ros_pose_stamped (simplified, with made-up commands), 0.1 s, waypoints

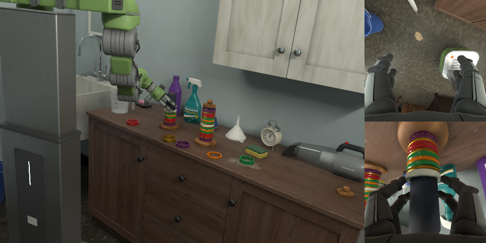R 703 -153 126, 47 -60 -65, 79 61 0, 68, tips 18 -46 147, 18 39 147, -18 33 146, -18 -33 146. L 364 478 59, 0 0 -100, 0 -100 0, 126, tips 18 74 147, 18 -74 147, -18 -74 147, -18 74 147. Base. Camera -987 -876 646, 89 34 -31, 39 -92 9
right_pose: {position: {x: 0.7035, y: -0.1531, z: 0.1264}, orientation: {x: 0.401, y: 0.814, z: -0.185, w: 0.378}}
right_gripper: {position: 0.0681}
right_thumb: {thumb_x: 0.0182, thumb_y: -0.0455, thumb_z: 0.1466}
right_index: {index_x: 0.0184, index_y: 0.0386, index_z: 0.1469}
right_middle: {middle_x: -0.0184, middle_y: 0.0331, middle_z: 0.1461}
right_ring: {ring_x: -0.0184, ring_y: -0.0332, ring_z: 0.1459}
left_pose: {position: {x: 0.3643, y: 0.4783, z: 0.0586}, orientation: {x: -1.000, y: 0.000, z: 0.000, w: 0.000}}
left_gripper: {position: 0.1261}
left_thumb: {thumb_x: 0.0184, thumb_y: 0.0740, thumb_z: 0.1466}
left_index: {index_x: 0.0184, index_y: -0.0741, index_z: 0.1465}
left_middle: {middle_x: -0.0184, middle_y: -0.0741, middle_z: 0.1465}
left_ring: {ring_x: -0.0184, ring_y: 0.0741, ring_z: 0.1465}
base: {forward: 0.0000, left: 0.0000, turn_left: 0.000}

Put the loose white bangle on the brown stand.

right_pose: {position: {x: 0.6957, y: -0.1347, z: 0.1264}, orientation: {x: 0.401, y: 0.814, z: -0.185, w: 0.378}}
right_gripper: {position: 0.0758}
right_thumb: {thumb_x: 0.0182, thumb_y: -0.0511, thumb_z: 0.1466}
right_index: {index_x: 0.0184, index_y: 0.0451, index_z: 0.1469}
right_middle: {middle_x: -0.0184, middle_y: 0.0417, middle_z: 0.1461}
right_ring: {ring_x: -0.0184, ring_y: -0.0417, ring_z: 0.1459}
left_pose: {position: {x: 0.3644, y: 0.4777, z: 0.0587}, orientation: {x: -1.000, y: 0.000, z: 0.000, w: 0.001}}
base: {forward: 0.0001, left: -0.0002, turn_left: 0.000}
